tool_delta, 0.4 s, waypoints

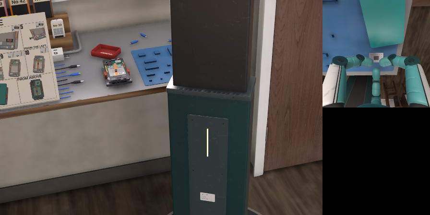R 171 948 1746, 0 100 0, 95 0 -30, 17, tips 0 -17 136, 14 8 137, -15 8 136. Base. Camera 979, -3 55 83, 100 5 0

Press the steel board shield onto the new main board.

R499500520500500500501t500500499i499500499m500500499 B500500500
